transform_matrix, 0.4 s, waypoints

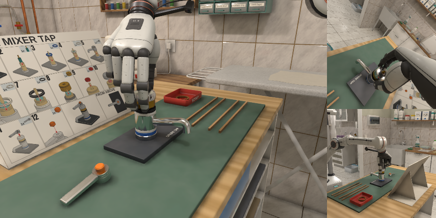R 603 359 123, 1 0 -100, -56 83 0, 53, tips 21 29 177, 34 103 178, 9 104 178, -14 57 94, -31 56 84. Camera 181 697 296, 68 -65 -35, -69 -72 -2
matrix: -0.825 -0.565 0.011 0.603 -0.565 0.825 0.004 0.359 -0.011 -0.002 -1.000 0.123; gripper: 0.053; thumb: 0.021 0.029 0.177; index: 0.034 0.103 0.178; middle: 0.009 0.104 0.178; ring: -0.014 0.057 0.094; little: -0.031 0.056 0.084

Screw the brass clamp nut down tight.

matrix: -0.754 -0.657 -0.007 0.602 -0.657 0.754 -0.002 0.358 0.007 0.003 -1.000 0.122; gripper: 0.054; thumb: 0.020 0.029 0.177; index: 0.034 0.104 0.178; middle: 0.009 0.105 0.178; little: -0.030 0.056 0.084
